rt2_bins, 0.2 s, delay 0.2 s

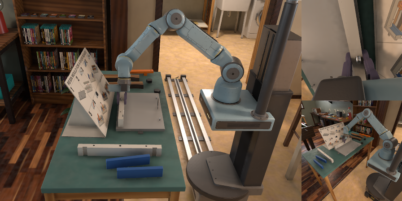R 629 128 854, 0 36 -93, 100 0 0, 23. Base. Camera 598 1338 1555, -7 -87 -49, -100 6 5

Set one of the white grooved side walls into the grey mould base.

0 128 128 127 128 128 128 216 128 128 128
